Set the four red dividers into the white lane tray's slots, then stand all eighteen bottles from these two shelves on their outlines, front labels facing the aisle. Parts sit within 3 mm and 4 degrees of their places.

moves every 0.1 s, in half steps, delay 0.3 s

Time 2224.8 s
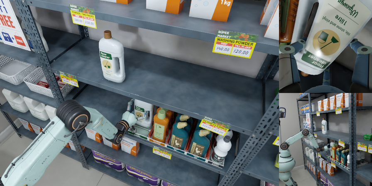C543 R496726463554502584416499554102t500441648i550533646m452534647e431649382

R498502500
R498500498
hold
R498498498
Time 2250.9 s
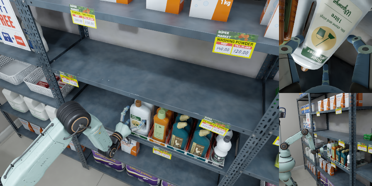C543 R486728445551499586414499551125t500429647i561536647m439536647e433647377

hold
R495500489
R490500479
R487500472
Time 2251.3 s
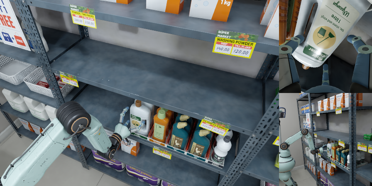C543 R486728444551499586414499551125t500429647i561536647m439536647e433646376

R487500472
R492500483
R497500494
hold
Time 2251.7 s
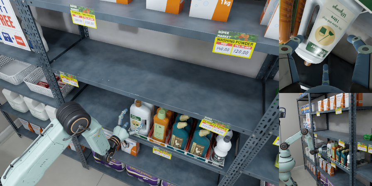C543 R483728439551499586414499551125t500429647i561536647m439536647e434645375

hold
R501502512498502500500
R502504522496506500500
R507502527
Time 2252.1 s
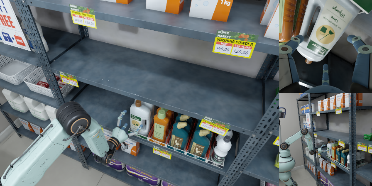C543 R483728437551499586414499551125t500429647i561536647m439536647e434645374

R513500526
R517500526
R517500526
R515500524
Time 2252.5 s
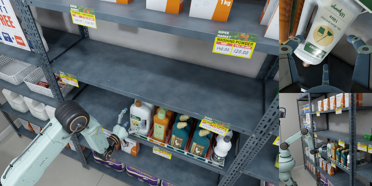C543 R484728442553500585415500553125t500429647i561536647m439536647e432645376

R512500519
R507500511
hold
R500500500
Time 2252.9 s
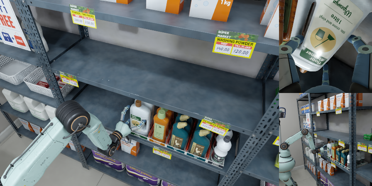C543 R487729448553500585415500553125t500429647i561536647m439536647e432647378

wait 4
Rt500515501i489493501m512493501
Rt500520502
R500500500t500525502i490494500m511493500
Rt500527501i491494499m509494499
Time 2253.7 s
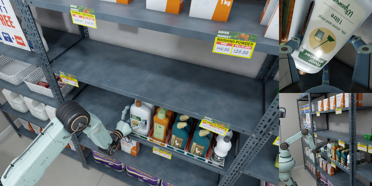C543 R488729448553500585415500553126t500429647i561536647m439536647e432647378

Rt500527500i490492499m509491499
Rt500524500
Rt500523498i492491500
Rt500521498i493491501m507489500
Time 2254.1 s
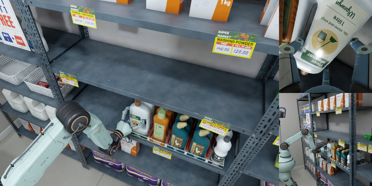C543 R488728448554500584416501554108t500439649i554534647m448534647e432647378

Rt500519498i494490501
hold
hold
R496498500
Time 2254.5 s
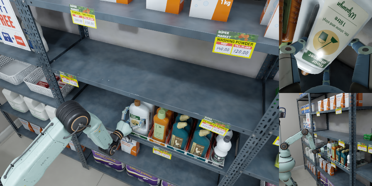C543 R488728448554500584416501554107t500441649i552535646m448535646e432647378

R496492500
R494488497
R492484495
hold
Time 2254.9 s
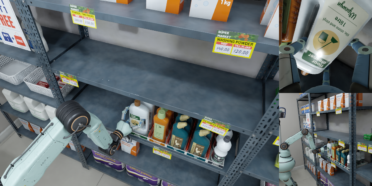C543 R488728448553500585415500553107t500441648i553535646m448534646e432647378

hold
hold
hold
hold
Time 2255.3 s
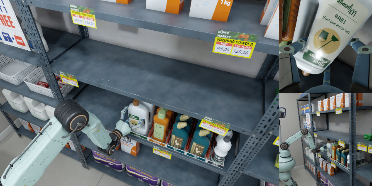C543 R487727448553501585415500553106t500441648i554534646m451536646e431645378

hold
hold
R500494496502500500500
R503494494502500502500
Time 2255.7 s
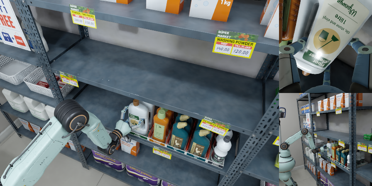C543 R487727448553501585415500553106t500441648i554534646m451536646e431645378

R505496492502500504500
R505498492
R503494494502500500500
hold
